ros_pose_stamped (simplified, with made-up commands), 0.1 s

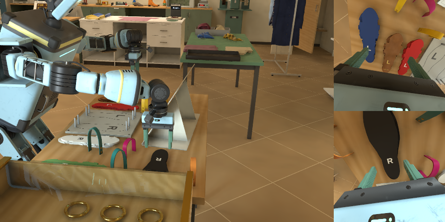R 635 -355 80, 1 0 -100, -100 1 -1, 76. L 402 345 160, 1 -1 -100, 1 -100 1, 110. Base. Camera 792 -1459 636, -11 93 -35, 99 12 2
right_pose: {position: {x: 0.6355, y: -0.3551, z: 0.0804}, orientation: {x: -0.705, y: 0.709, z: -0.003, w: 0.005}}
right_gripper: {position: 0.0760}
left_pose: {position: {x: 0.4015, y: 0.3448, z: 0.1605}, orientation: {x: 1.000, y: 0.007, z: 0.003, w: 0.005}}
left_gripper: {position: 0.1100}
base: {forward: 0.0000, left: 0.0000, turn_left: 0.000}

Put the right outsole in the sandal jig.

right_pose: {position: {x: 0.6356, y: -0.3572, z: 0.0654}, orientation: {x: -0.708, y: 0.707, z: 0.003, w: 0.004}}
base: {forward: -0.0001, left: 0.0001, turn_left: 0.000}
